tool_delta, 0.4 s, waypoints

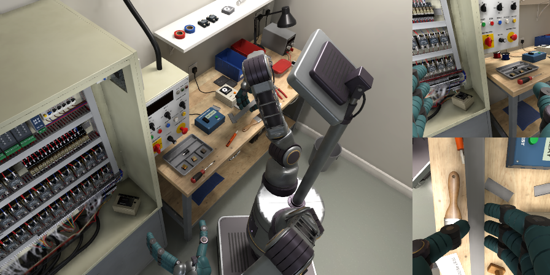R 311 1368 1400, -11 99 1, -76 -9 64, 26, tips 0 -37 231, 37 16 234, 0 17 234, -37 17 234. L -80 1265 507, -39 8 92, 92 12 38, 202, tips 0 120 232, 37 -117 234, 0 -117 234, -37 -117 234. Camera 1666, 3 77 64, 100 -3 0

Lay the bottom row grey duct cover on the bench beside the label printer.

R460509508495494493485t500533488i500480491m500480491r500480491 L500500500500500500500
